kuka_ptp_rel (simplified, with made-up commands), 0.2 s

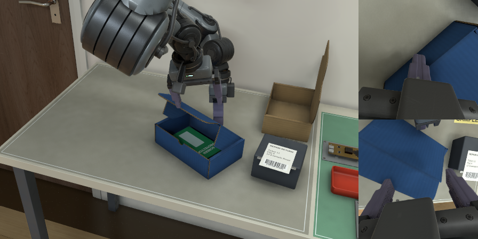R joints -40 7 -52 107 50 -42 -58, 126 -15 1010, 33 10 -94, 78 -59 21, 94. L joints -2 13 -41 71 -32 -49 33, 246 52 864, -6 -23 -97, -59 -78 22, 0. Torso joints 762. Base. Camera -357 -735 1540, 42 71 -57, 87 -49 3

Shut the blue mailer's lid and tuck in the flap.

R: PTP_REL {A1 0.28, A2 0.19, A3 0.62, A4 -2.44, A5 -2.23, A6 1.21, A7 2.72}
